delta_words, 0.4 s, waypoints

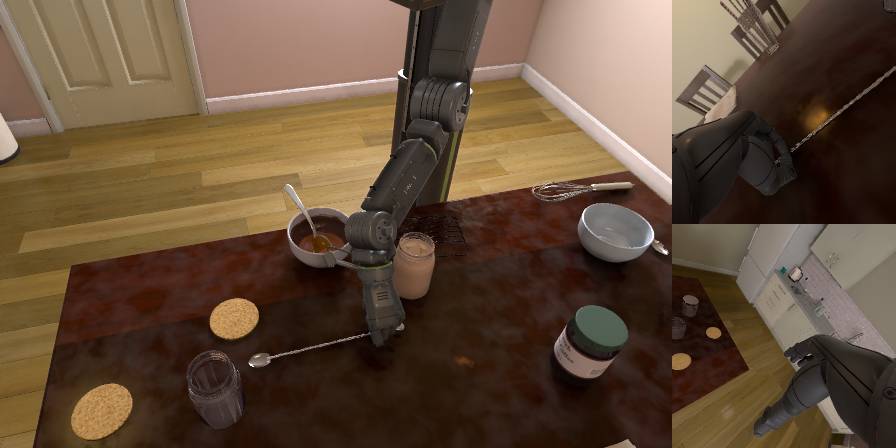R -250 80 807, 0 100 0, -80 0 -61, 81, tips 13 -10 103, 18 89 104, 3 90 105, -11 90 102, -24 88 86. L 75 734 469, 0 100 0, -24 0 97, 0, tips 15 -32 90, 16 -45 91, 6 -37 54, -8 -33 50, -18 -33 45. Camera 743, 0 69 72, 100 -1 0

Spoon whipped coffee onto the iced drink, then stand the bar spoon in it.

R right 0 tipaway 0 L left 7 up 58 near 2 tipaway 3 tipright 11t501497499i501504498m500500501r500499499l500500500
